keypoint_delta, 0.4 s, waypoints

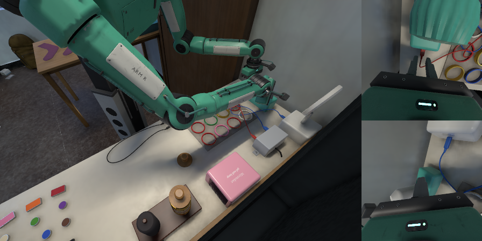R 409 578 603, 61 68 40, -31 67 -68, 0. L 350 619 734, 6 99 -9, -83 0 -55, 21. Base. Camera 1479, -4 78 63, 100 5 0

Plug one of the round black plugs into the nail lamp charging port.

R453481427436531523444526516 L432481529517500498490500523 B500500500
